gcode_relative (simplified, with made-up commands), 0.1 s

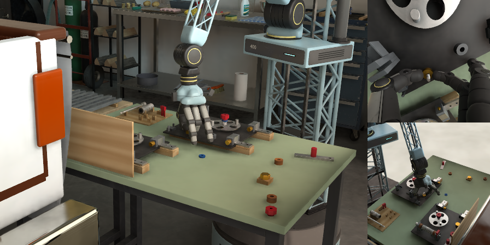R 665 134 32, 2 9 -100, 21 97 10, 18, tips 0 -24 158, 30 100 174, 0 18 160, -30 95 176. Base. Camera 1804 1549 674, -59 -75 -32, -79 61 2

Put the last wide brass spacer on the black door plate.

G91 G1 X0.0 Y0.0 Z0.0 A0.0 B0.0 C0.0 S19.4
